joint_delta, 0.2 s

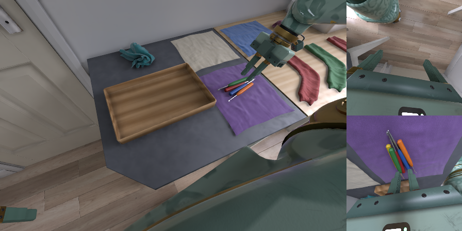R joints 57 106 -57 111 144 -80 -61, 377 -459 72, 6 40 -92, -99 13 -1, 20. L joints 84 80 -71 144 128 -115 92, 335 300 64, -7 0 -100, 17 99 -1, 110. Torso joints 190. Base. Head -31 59. Camera 193 -35 426, 43 -27 -86, -52 -85 0

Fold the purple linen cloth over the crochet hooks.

R497510531517507484555500
